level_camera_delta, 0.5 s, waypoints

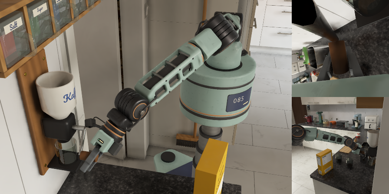R -181 669 704, -59 69 -42, 18 62 77, 26. Camera 1786, -1 52 86, 100 1 0

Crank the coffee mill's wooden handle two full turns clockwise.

R495408483499500500490
